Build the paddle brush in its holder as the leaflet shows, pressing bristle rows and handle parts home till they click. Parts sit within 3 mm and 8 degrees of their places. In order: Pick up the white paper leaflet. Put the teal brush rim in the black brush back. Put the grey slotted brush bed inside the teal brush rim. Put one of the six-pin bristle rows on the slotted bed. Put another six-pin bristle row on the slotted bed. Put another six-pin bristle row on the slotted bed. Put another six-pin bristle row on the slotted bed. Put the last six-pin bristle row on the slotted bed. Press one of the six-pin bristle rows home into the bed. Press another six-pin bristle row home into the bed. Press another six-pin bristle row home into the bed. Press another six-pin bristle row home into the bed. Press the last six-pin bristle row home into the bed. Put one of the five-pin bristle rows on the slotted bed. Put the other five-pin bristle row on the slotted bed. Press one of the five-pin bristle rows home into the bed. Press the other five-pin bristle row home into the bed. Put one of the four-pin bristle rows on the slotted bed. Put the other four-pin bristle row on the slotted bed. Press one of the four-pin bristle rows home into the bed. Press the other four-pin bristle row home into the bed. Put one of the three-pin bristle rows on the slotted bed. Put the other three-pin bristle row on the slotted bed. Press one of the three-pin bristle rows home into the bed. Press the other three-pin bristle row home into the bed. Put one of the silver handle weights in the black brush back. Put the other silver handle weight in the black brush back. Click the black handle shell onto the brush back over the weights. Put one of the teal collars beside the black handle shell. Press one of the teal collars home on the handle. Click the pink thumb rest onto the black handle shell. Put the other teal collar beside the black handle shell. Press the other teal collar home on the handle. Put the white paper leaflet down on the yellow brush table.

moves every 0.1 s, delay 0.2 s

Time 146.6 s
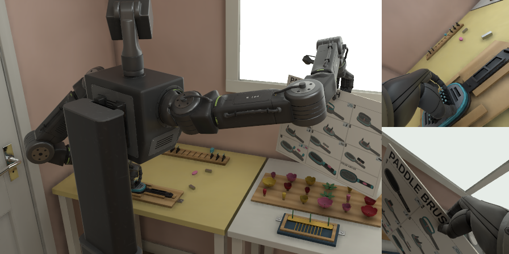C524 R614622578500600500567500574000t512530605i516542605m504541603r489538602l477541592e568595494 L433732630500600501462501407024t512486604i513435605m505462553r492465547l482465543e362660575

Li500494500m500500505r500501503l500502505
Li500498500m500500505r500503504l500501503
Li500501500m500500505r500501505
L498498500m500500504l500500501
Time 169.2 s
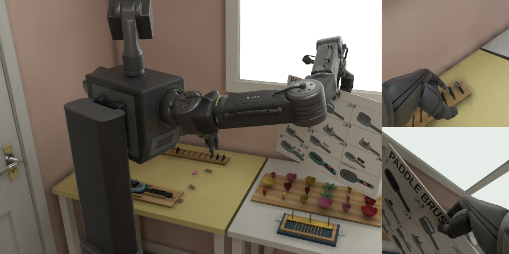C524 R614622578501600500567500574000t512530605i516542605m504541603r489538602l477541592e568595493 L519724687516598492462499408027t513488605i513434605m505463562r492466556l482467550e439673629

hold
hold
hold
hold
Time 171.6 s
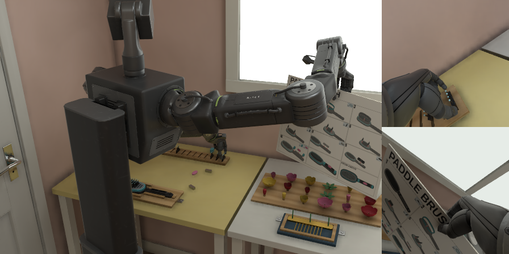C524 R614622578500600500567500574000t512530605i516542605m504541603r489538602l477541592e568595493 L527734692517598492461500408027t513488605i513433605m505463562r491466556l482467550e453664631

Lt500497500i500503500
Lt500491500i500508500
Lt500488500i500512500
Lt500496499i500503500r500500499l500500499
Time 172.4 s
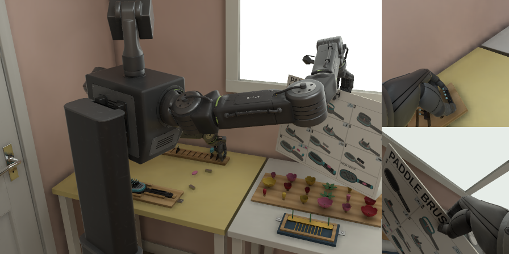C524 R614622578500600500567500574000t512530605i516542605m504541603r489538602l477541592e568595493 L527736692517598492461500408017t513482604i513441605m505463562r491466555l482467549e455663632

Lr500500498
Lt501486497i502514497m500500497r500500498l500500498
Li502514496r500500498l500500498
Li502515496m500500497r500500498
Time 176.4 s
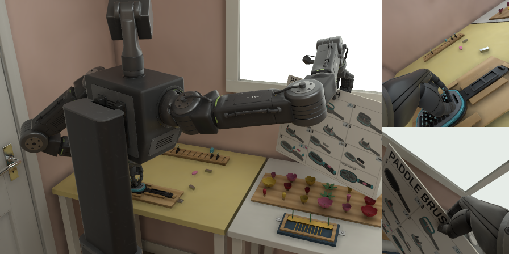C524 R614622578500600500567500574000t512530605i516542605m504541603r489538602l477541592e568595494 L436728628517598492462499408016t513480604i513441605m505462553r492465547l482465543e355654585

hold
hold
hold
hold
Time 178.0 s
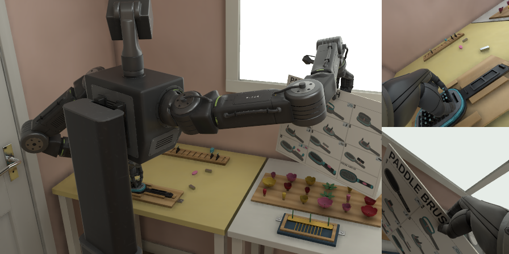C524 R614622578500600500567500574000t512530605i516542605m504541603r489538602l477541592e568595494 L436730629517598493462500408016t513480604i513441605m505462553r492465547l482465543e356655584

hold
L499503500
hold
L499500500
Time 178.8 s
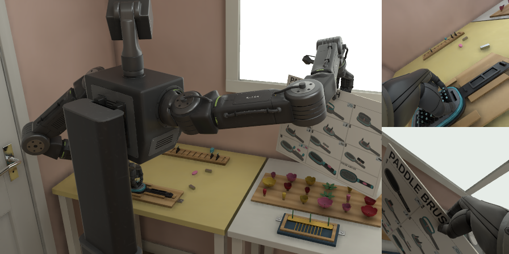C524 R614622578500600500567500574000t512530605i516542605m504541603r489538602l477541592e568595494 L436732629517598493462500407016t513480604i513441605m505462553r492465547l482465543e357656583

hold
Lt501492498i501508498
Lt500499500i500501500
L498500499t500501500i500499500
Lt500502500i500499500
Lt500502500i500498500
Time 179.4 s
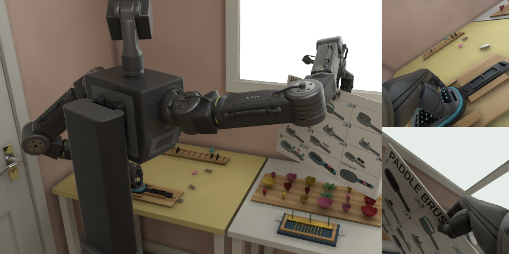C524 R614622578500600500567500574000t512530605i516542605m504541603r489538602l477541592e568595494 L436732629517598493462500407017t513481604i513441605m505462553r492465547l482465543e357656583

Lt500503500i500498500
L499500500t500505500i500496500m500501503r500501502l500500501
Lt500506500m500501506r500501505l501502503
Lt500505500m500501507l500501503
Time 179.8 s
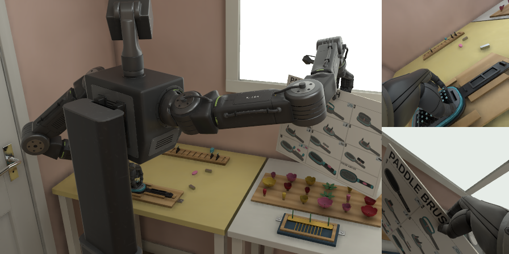C524 R614622578500600500567500574000t512530605i516542605m504541603r489538602l477541592e568595494 L436732628517598493462500407020t513483604i512438605m505462553r492465547l482465543e357656583

Lt500501500m500500505l500502504
L499498500i500499500m500500504r500500502l500501503
L499495500
L498490499t500499500r500500502l500500501
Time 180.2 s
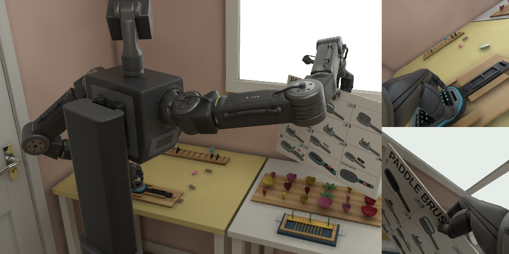C524 R614622578500600500567500574000t512530605i516542605m504541603r489538602l477541592e568595494 L436732629517598493462500407026t512488604i512435605m505464560r492466552l482466547e357656583

L498485499l500500501
L501482505t500501500i500498500r500500502
L507481517500500501500l501500501
L514484533501500502500i500499500
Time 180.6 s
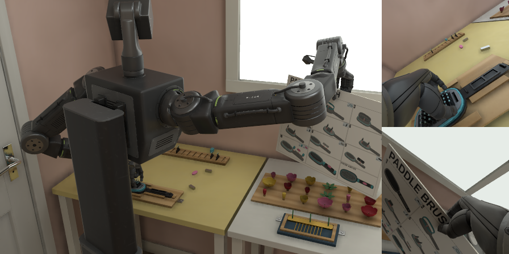C524 R614622578500600500567500574000t512530605i516542605m504541603r489538602l477541592e568595494 L435729629517598493462500407025t513487604i512435605m505464562r492466554l482467549e356654583

L520489548
L525494559502500503500e520519556
L527497565502500504500
L528498567502500504500
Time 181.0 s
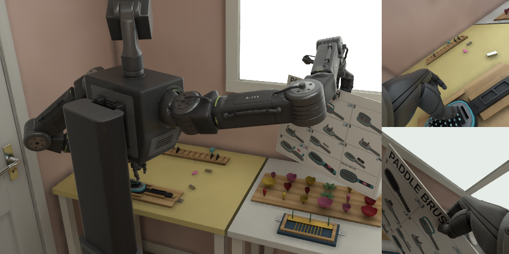C524 R614622578500600500567500574000t512530605i516542605m504541603r489538602l477541592e568595494 L439724637516599493462500407027t512488604i512433605m505464562r492466555l482467550e357656592

L527498567502500504500
L527498567502500503500
L528498567502500503500
L528498567502500503500
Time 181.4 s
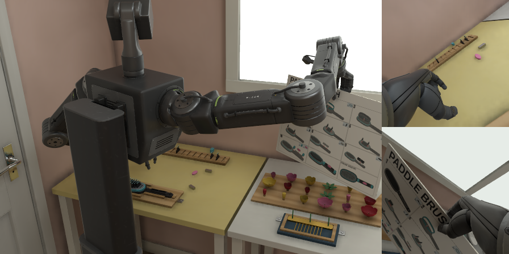C524 R614622578501600500567500574000t512530605i516542605m504541603r489538602l477541592e568596494 L448724659511599495462500407027t512488604i512433605m505464562r492466555l482467550e366663611

L529498567502500504500
L528498566502500504500
L528498566502500504500
L528498566503500503500
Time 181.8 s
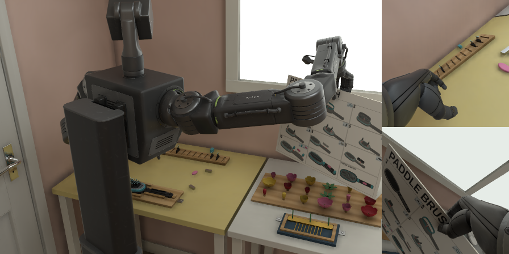C524 R614622578501600500567500574000t512530605i516542605m504541603r489538602l477541592e568596494 L458724681507600497462499407027t512488604i512433605m505464562r492466555l482467550e380667625

L529499565503501503500
L525504557503501503500
L519512543
L511516526
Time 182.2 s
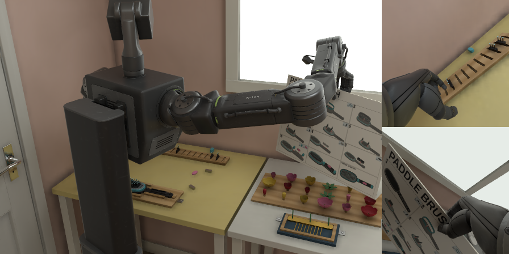C524 R614622578501600500567500574000t512530605i516542605m504541603r489538602l477541592e568596493 L467724703502600498462499407027t513488604i512433605m505464562r492466556l482467550e397668636

L505513511
L501507503
hold
hold
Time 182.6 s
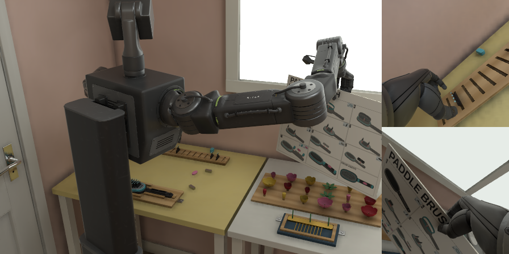C524 R614622578500600500567500574000t512530605i516542605m504541603r489538602l477541592e568596493 L472727715501600499461500408027t513488604i512433605m505464562r492466556l482467550e410666641

hold
hold
hold
hold
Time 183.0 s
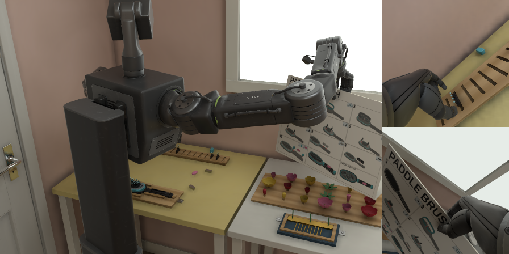C524 R614622578500600500567500574000t512530605i516542605m504541603r489538602l477541592e568596493 L472728715501600500461500408027t513488604i512433605m505464562r492466556l482467550e411667641

hold
hold
hold
L499507500500500501500
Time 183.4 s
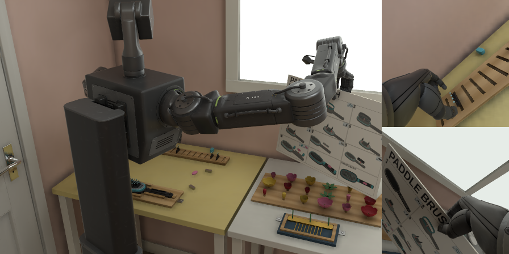C524 R614622578500600500567500574000t512530605i516542605m504541603r489538602l477541592e568596493 L472728715501600500461500408027t513488604i512433605m505464562r492466556l482467550e411667641

L500514500
L500520500
L499521500
L499515499500501500500
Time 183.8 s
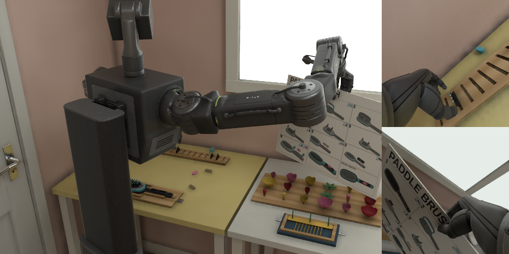C524 R614622578500600500567500574000t512530605i516542605m504541603r489538602l477541592e568596493 L472730715500600500461500408027t513488604i512433605m505464562r492466556l482467550e412667641

L498508499
hold
Lt500497500i500503500
Lt500491500i500508500
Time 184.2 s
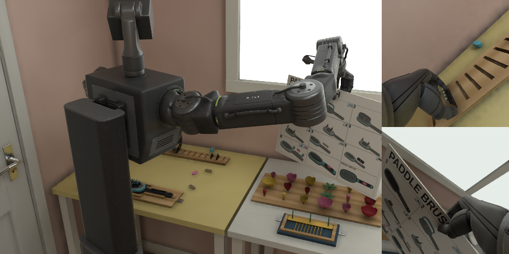C524 R614622578500600500567500574000t512530605i516542605m504541603r489538602l477541592e568596493 L472736715500600500461500408027t513488604i512433605m505464562r492466556l482467550e415668641

Lt500488500i500512500
Lt500497500i500503500
Lt500493498i501507498m500500499r500500498l500500499
Lt501488497i502513497m500500497l500500498
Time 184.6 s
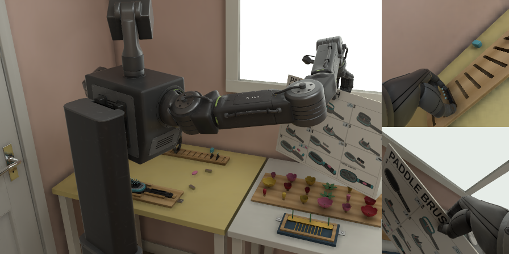C524 R614622578500600500567500574000t512530605i516542605m504541603r489538602l477541592e568596493 L472736715500600500461500408017t513481605i512440606m505464562r492466556l482467550e415668641

Lt501486496i502514496r500500497
Lt502485497i502514497m500500497l501500498
Li502514496m500500497r500500498l501500498
L499499500r500500498
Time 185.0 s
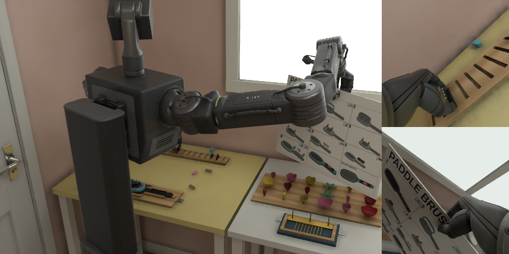C524 R614622578500600500567500574000t512530605i516542605m504541603r489538602l477541592e568596493 L472736715499600500461500408015t512480604i513441605m505463560r492466553l482467548e415668641

Lm500500497r500500498l500500498
hold
Lt501485496m500500498r500500498l500500498
L499497499
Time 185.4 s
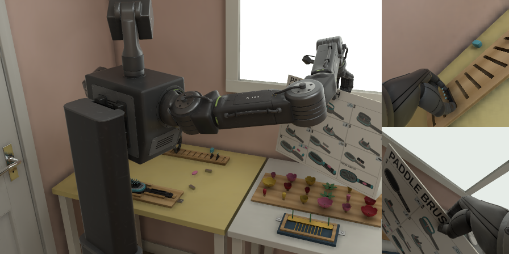C524 R614622578500600500567500574000t512530605i516542605m504541603r489538602l477541592e568596493 L472736715500600500461500408015t513480604i513441605m506463556r492466551l483467546e415667641

L499494499m500499498r500500498l500499499
L499490499
L499485500
L497477497r499499499l500499499
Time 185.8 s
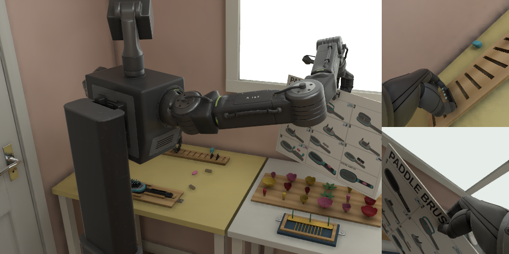C524 R614622578500600500567500574000t512530605i516542605m504541603r489538602l477541592e568596493 L472735715500600500461500408015t513480604i513441605m506463554r492466549l482467544e415667641

L493466493e476494503
L485464480e462494498
L474470465
L465482451r500499499
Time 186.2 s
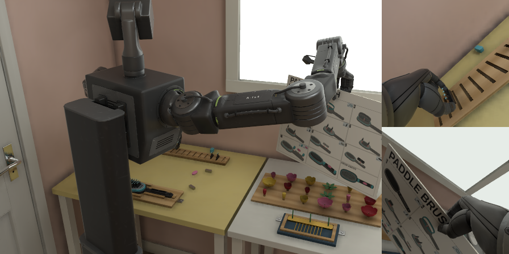C524 R614622578500600500567500574000t512530605i516542605m504541603r489538602l477541592e568596493 L472729715500600500461500408015t513480604i513441605m506462553r491465548l482465543e410667641

L459492444
L457497440
L457500439
L457500439
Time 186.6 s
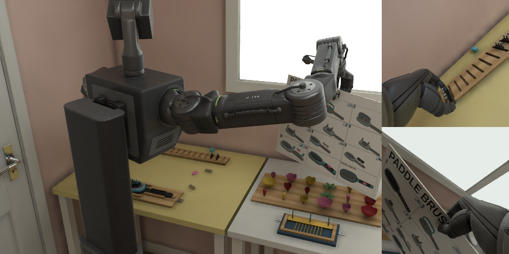C524 R614622578500600500567500574000t512530605i516542605m504541603r489538602l477541592e568595493 L462721702500600501461501408015t513480604i513441605m506462553r491464547l482465543e392665636

L457500440499500500500
L456500440e451476470
L456500440e454473469
L456500439e457472465
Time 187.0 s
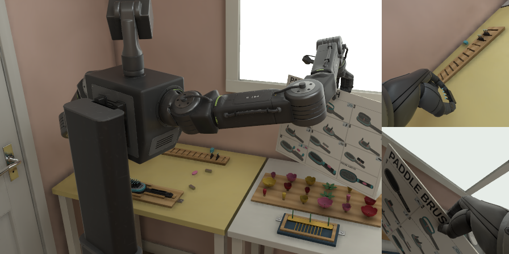C524 R614622578500600500567500574000t512530605i516542605m504541603r489538602l477541592e568595493 L449721682500600501461501408015t513480604i513441605m506462553r491464547l482465543e374661626

L457500439499499500500e461473460
L457500439
L456500440
L458504442
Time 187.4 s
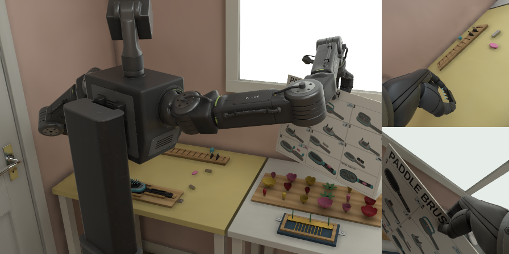C524 R614622578500600500567500574000t512530605i516542605m504541603r489538602l477541592e568595494 L435721663500600501461501408015t513480604i513441605m506462553r491464547l482465543e359652614

L460509446e480477446
L468516456
L478522471
L488522485
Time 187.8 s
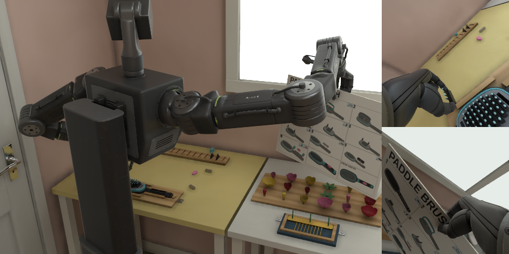C524 R614622578500600500567500574000t512530605i516542605m504541603r489538602l477541592e568595494 L422722644500600500462500408015t513480604i513441605m506462553r491464547l482465543e350644597

hold
hold
hold
hold
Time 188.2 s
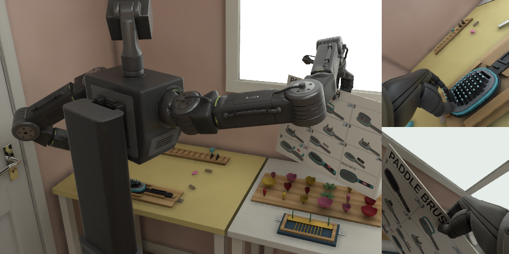C524 R614622578500600500567500574000t512530605i516542605m504541603r489538602l477541592e568595494 L417728637500600500462500408015t513480604i513441605m506462553r491464547l482465543e349644588

L499500499
hold
hold
hold
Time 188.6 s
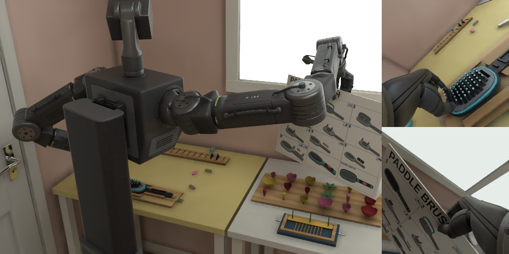C524 R614622578500600500567500574000t512530605i516542605m504541603r489538602l477541592e568595494 L417729637500600500462500408015t513480604i513441605m506462553r491464547l482465543e349644588

hold
L499501500
L498503500499500500500
L498505500
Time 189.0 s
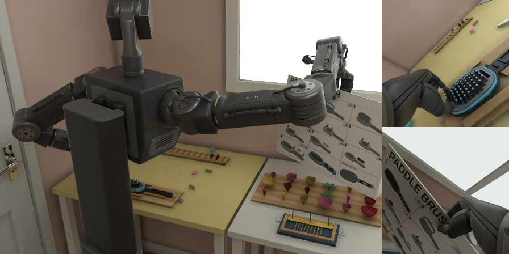C524 R614622578500600500567500574000t512530605i516542605m504541603r489538602l477541592e568595494 L417729636500600500462500408015t513480604i513441605m506462553r491464547l482465543e349645588

L498506500499500501500
L499507499
L499507499
L499506499
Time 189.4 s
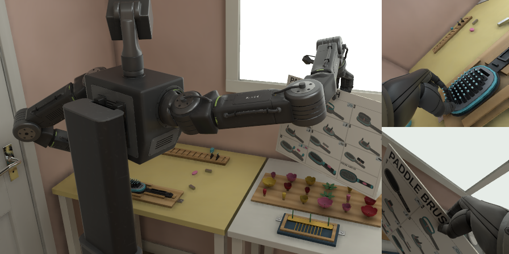C524 R614622578500600500567500574000t512530605i516542605m504541603r489538602l477541592e568595494 L417730637500600499462499408015t513480604i513441605m506462553r491464547l482465543e350645588

hold
hold
hold
Lt501492499i501507499
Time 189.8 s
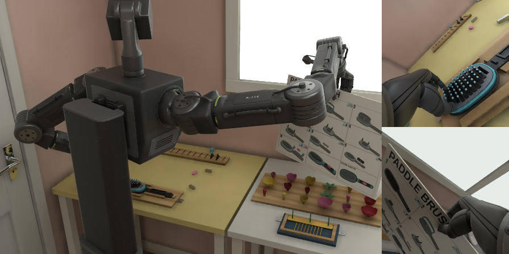C524 R614622578500600500567500574000t512530605i516542605m504541603r489538602l477541592e568595494 L417732637499600499462498408015t513480604i513441605m506462553r491464547l482465543e351647588

Lt500501500i500501500
Li500499500
Lt500501500i500498500
Lt500501500i500497500
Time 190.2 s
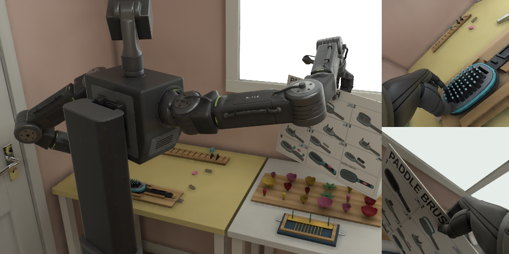C524 R614622578500600500567500574000t512530605i516542605m504541603r489538602l477541592e568595494 L417732636499600499462499408017t513481605i513441605m506462553r491464547l482465543e351647588

Lt500502500i500497500
Lt500504499i500495500
Li500495500
Lt500502500i500495500
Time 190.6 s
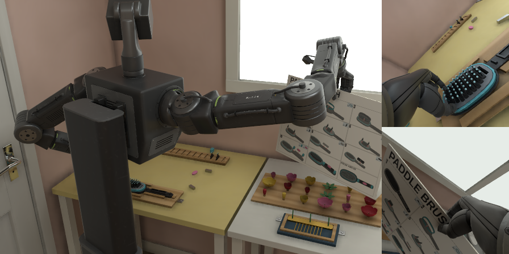C524 R614622578500600500567500574000t512530605i516542605m504541603r489538602l477541592e568595494 L417732636499600499462499408020t513483605i513439605m506462553r491464547l482465543e351647588

hold
L499499500
L499495500t500501500i500500501m500501502r500500501l500500501
L499490500i500502501m500500505r500503503l501502502
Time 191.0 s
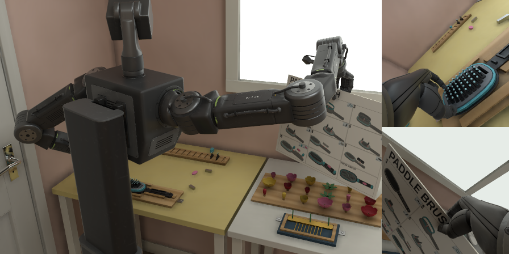C524 R614622578500600500567500574000t512530605i516542605m504541603r489538602l477541592e568595494 L417732636499600499462498408025t513486604i513434605m506462553r491464547l482465543e351647588

L499485499i500502500m500500505r500501505l500502504
L499481499i500501500m500500505r500501503l500501503
L499478499m500500504r500500502
L499481500m500500504r500500502l500500501
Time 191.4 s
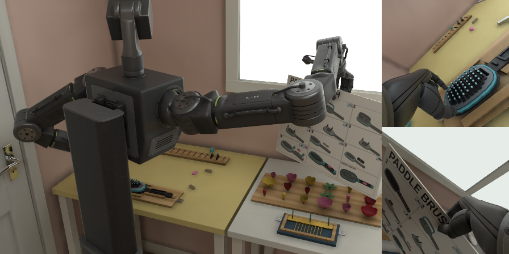C524 R614622578500600500567500574000t512530605i516542605m504541603r489538602l477541592e568595494 L417730637499600499462498408025t513487604i513435605m506463557r492466550l482467545e350645588

L499488500l500500501
Lr500500502l500500501
Lr500500502l501500501
Ll501500501
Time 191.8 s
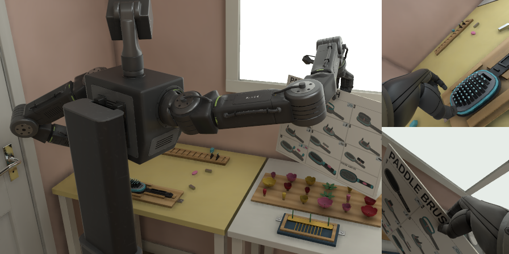C524 R614622578500600500567500574000t512530605i516542605m504541603r489538602l477541592e568595494 L417723637499600499462498408025t513487604i513435605m506463562r492466553l482467547e348641589

Lr500500502l500500501
Lr500500501l500500501
Lt500502501i500496501l500500501
Lt500509501i500489501
Lt500517500i500482499
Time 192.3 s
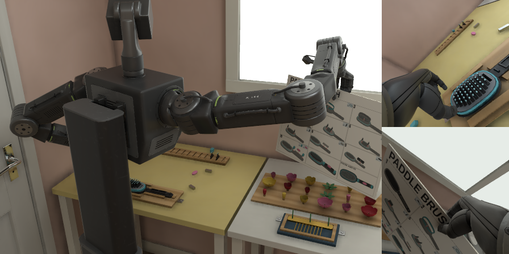C524 R614622578500600500567500574000t512530605i516542605m504541603r489538602l477541592e568595494 L417723637499600499462498408026t513487604i513435606m506463562r492466555l482467549e348641589

Lt500520498i500482497
Li500488498
Li500494499
hold
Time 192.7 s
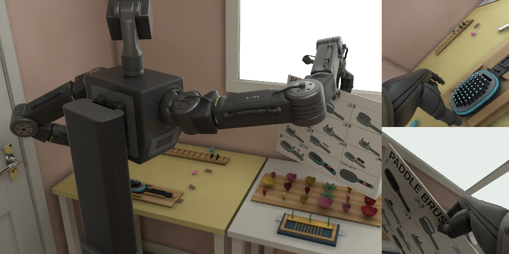C524 R614622578500600500567500574000t512530605i516542605m504541603r489538602l477541592e568595494 L417723637499600499462498408054t513506604i513415604m506463562r492466555l482467549e348641589

hold
L501501503t500493501i500502501e500501506
L503503507500500499500t500490498i500507501e502504509
L504504510501500499500t500486493i500512495e503506510
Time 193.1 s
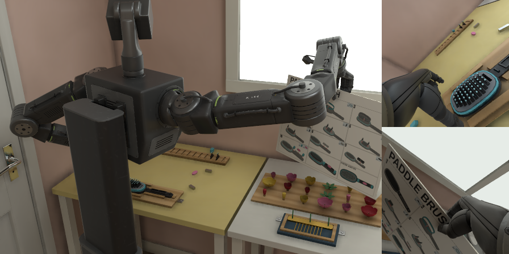C524 R614622578500600500567500574000t512530605i516542605m504541603r489538602l477541592e568595494 L417723637499600499462498408060t513510603i513412604m506463562r492466555l482467549e348641589

L505504511t500487487i500512491
L505504511t500490489i500511487
L505504510501500499500t500499499i500503498
L503503507t500496499i500504499m500500499r500500499l500500499
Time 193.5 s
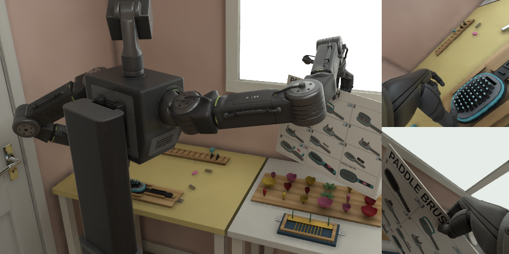C524 R614622578500600500567500574000t512530605i516542605m504541603r489538602l477541592e568595494 L418724640500600499462499408035t513493595i513427598m506463562r492466555l482467549e349643592

Lt500498498i500503497m500501500r500500501l500500501
Lt500498498i500502499r500500499l501500500
Lt500496498i501503499m500500498r500500498l501500499
Lt500500499i500499498m499500500r500500501l500500501
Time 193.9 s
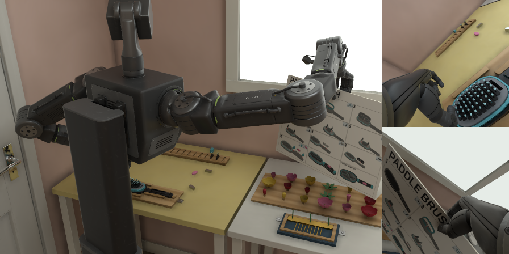C524 R614622578500600500567500574000t512530605i516542605m504541603r489538602l477541592e568595494 L420725642500600500462500408028t513489592i513432593m506463562r492466555l482467550e350645594

Lt500498499i500499499r500500501l500500501
Lt500496499i500502499m500500499r500500499l500500499
Lt500502500i500500499m500500501r500499500l501500500
Lr500500501l500500501
Lm500500501r500500501l500500501
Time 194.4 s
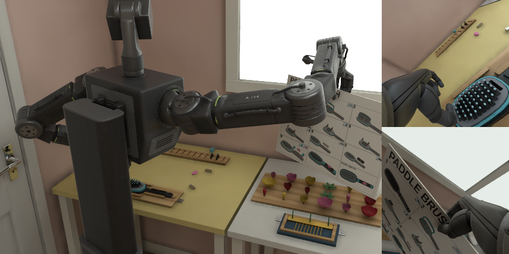C524 R614622578500600500567500574000t512530605i516542605m504541603r489538602l477541592e568595494 L420725642500600500462500408024t513485590i513433592m505464561r492466555l482467549e350645594

hold
hold
L499507500
L499512500
L500514500
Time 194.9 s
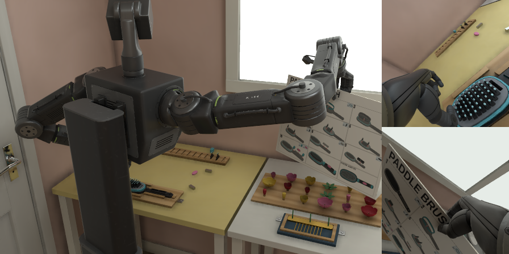C524 R614622578500600500567500574000t512530605i516542605m504541603r489538602l477541592e568595494 L420725642500600500462500408028t513489591i513432591m505464562r492466556l482467550e350645594

L499511500
L499509500
L499507500
L499507500
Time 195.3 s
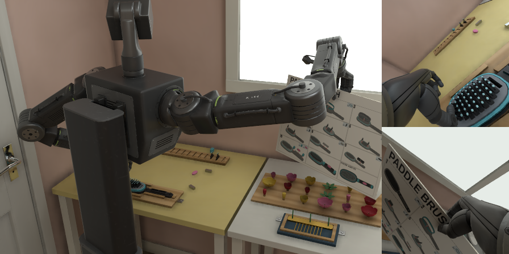C524 R614622578500600500567500574000t512530605i516542605m504541603r489538602l477541592e568595494 L420730642500600500462500408028t513489591i513432591m505464562r492466556l482467550e351647593

L498507499
hold
L498506500500500500500
hold
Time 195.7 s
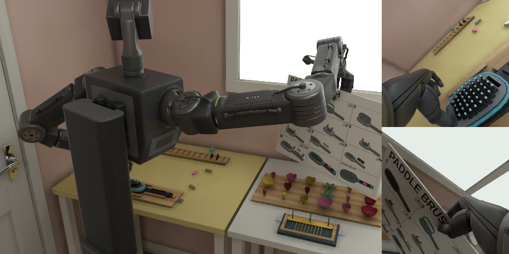C524 R614622577500600500567500574000t512530605i516542605m504541603r489538602l477541592e568595494 L420731642500600500462500408028t513489590i513432591m505464562r492466556l482467550e352648593

hold
hold
L498501501
L498496500
